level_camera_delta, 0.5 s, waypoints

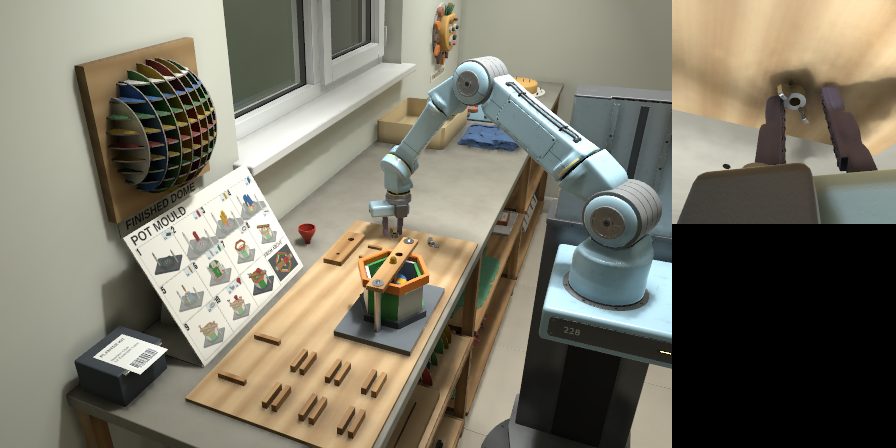R 154 755 1436, 0 100 0, -99 0 -14, 28. Base. Camera 784, -1 45 89, 100 2 0

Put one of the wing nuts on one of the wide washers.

R499505500500500500472 B500500500
